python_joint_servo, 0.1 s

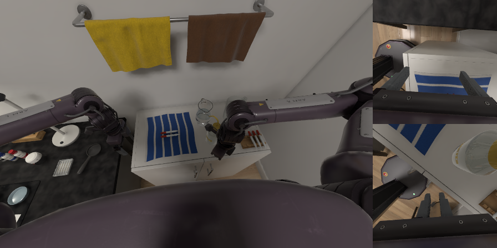R joints 90 53 -114 131 -71 -17 121, 311 -184 463, 1 1 -100, 70 -71 0, 18. L joints 84 60 -100 111 -76 -8 50, 418 261 473, 0 0 -100, 100 0 0, 110. Torso joints 796. Base. Camera 125 -7 1045, 54 -6 -84, -11 -99 0
right.servo_j([1.565, 0.927, -1.994, 2.293, -1.235, -0.288, 2.108])
right.gripper.move(0.018)
left.servo_j([1.458, 1.044, -1.743, 1.931, -1.333, -0.146, 0.871])
left.gripper.move(0.110)
torso.move(0.796)
base.move(0.000, 0.000, 0.000)

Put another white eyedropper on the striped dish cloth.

right.servo_j([1.582, 1.114, -2.019, 2.306, -1.225, -0.291, 2.078])
left.servo_j([1.456, 1.043, -1.744, 1.930, -1.331, -0.148, 0.870])
